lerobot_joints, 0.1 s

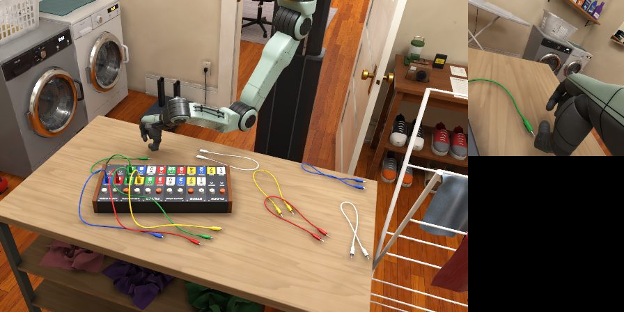R joints 28 32 89 -48 -112 81, 528 -412 63, 7 -18 -98, -63 -77 9, 13, tips 22 34 129, 23 79 130, 8 52 89, -14 48 80. Torso joints 599. Base. Camera 1662 220 993, -77 -20 -60, -30 95 6
{"j1.pos": 28.2, "j2.pos": 32.0, "j3.pos": 89.2, "j4.pos": -47.6, "j5.pos": -111.8, "j6.pos": 81.3, "grip.pos": 11, "thumb_x.pos": 21.9, "thumb_y.pos": 33.7, "thumb_z.pos": 128.7, "index_x.pos": 23.2, "index_y.pos": 78.8, "index_z.pos": 130.3, "middle_x.pos": 8.2, "middle_y.pos": 52.5, "middle_z.pos": 89.2, "ring_x.pos": -13.5, "ring_y.pos": 48.1, "ring_z.pos": 79.6, "t1.pos": 598.7, "forward.pos": 0.0, "left.pos": 0.0, "turn_left.pos": 0.0}

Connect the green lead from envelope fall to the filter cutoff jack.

{"j1.pos": 31.3, "j2.pos": 32.4, "j3.pos": 91.9, "j4.pos": -40.1, "j5.pos": -110.8, "j6.pos": 69.0, "grip.pos": 11, "thumb_x.pos": 21.7, "thumb_y.pos": 33.2, "thumb_z.pos": 128.2, "index_x.pos": 23.0, "index_y.pos": 79.0, "index_z.pos": 130.2, "middle_x.pos": 8.2, "middle_y.pos": 52.5, "middle_z.pos": 89.4, "ring_x.pos": -13.6, "ring_y.pos": 48.1, "ring_z.pos": 79.7, "t1.pos": 598.6, "forward.pos": 0.0, "left.pos": 0.0, "turn_left.pos": 0.0}
